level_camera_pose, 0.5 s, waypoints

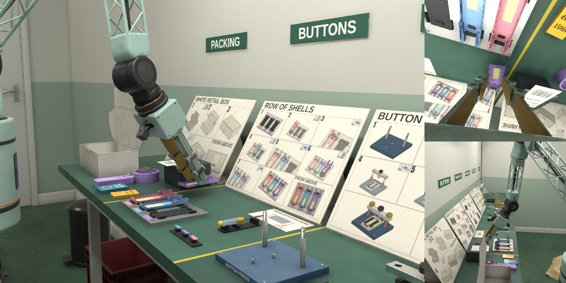R -54 279 1240, 42 84 34, -63 0 78, 44. Camera 1142, 0 15 99, 100 0 0
R486570560542584534437500578044

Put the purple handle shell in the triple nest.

R477570522546584530446500584033
